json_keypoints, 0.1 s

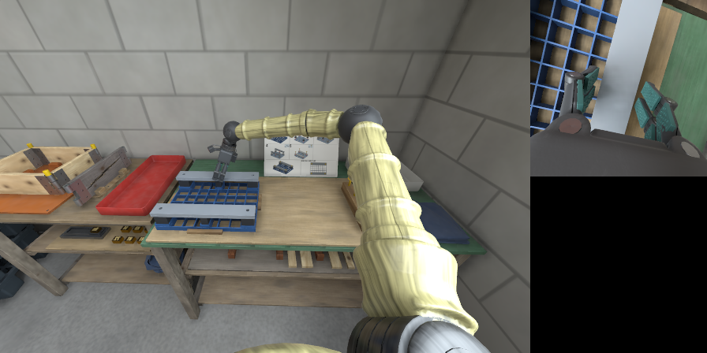R 901 -257 112, 19 31 -93, 84 -54 -1, 71. Base. Head -31 35. Camera 126 -46 628, 70 -42 -57, -52 -86 0
{"arm": {"points": [877.9, -294.9, 223.3, 862.9, -232.5, 112.0, 939.8, -282.1, 111.4]}, "base": [0.0, 0.0, 0.000], "head": [-0.542, 0.604]}

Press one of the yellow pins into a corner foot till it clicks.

{"arm": {"points": [873.1, -299.1, 240.1, 859.7, -237.3, 128.4, 935.6, -288.1, 128.5]}, "base": [0.2, 0.0, 0.000], "head": [-0.540, 0.605]}
